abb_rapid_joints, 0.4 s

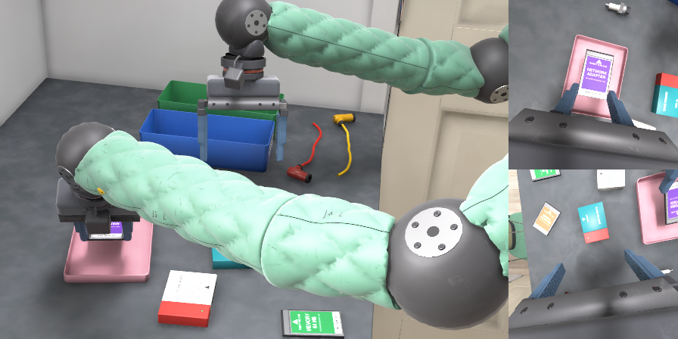R joints 35 8 -36 87 42 -105 112, 785 34 930, -9 24 -97, 94 34 0, 110. L joints 51 32 -60 67 78 -63 -49, 942 214 861, 15 -44 -89, -94 -33 0, 53. Torso joints 872. Camera 491 1126 1570, 21 -83 -51, -96 -27 4
T_ROB_R: MoveAbsJ [34.8,8.3,-36.1,87.0,41.8,-104.6,112.3], vmax, fine, tool0;
T_ROB_R: g_MoveTo 109.6;
T_ROB_L: MoveAbsJ [50.9,32.4,-60.2,66.9,78.4,-63.2,-49.2], vmax, fine, tool0;
T_ROB_L: g_MoveTo 52.8;
Set_torso [871.7];

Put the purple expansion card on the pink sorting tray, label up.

T_ROB_L: MoveAbsJ [49.7,31.3,-60.1,64.7,78.0,-61.7,-50.3], vmax, fine, tool0;
T_ROB_L: g_MoveTo 42.9;
